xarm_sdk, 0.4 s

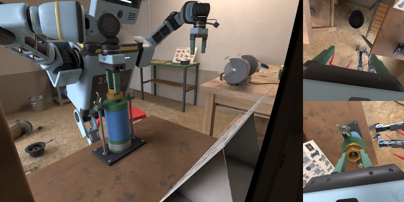R 425 -214 257, 0 -1 -100, -99 16 0, 40. L 455 336 350, 0 0 -100, 0 -100 0, 110. Base. Camera 935 -556 422, -65 68 -34, 73 68 -2
right.set_servo_cartesian([425.2, -213.7, 256.7, 180.0, -0.5, -99.5])
right.set_gripper_position(305)
left.set_servo_cartesian([454.9, 335.9, 349.6, 179.9, -0.1, 0.0])
left.set_gripper_position(850)
base.move(0.0, 0.0, 0.0)

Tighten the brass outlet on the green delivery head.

right.set_servo_cartesian([425.2, -213.5, 256.7, 180.0, -0.5, -102.3])
right.set_gripper_position(220)
left.set_servo_cartesian([455.2, 334.9, 349.3, 180.0, 0.0, 0.0])
base.move(0.2, -0.1, 0.0)
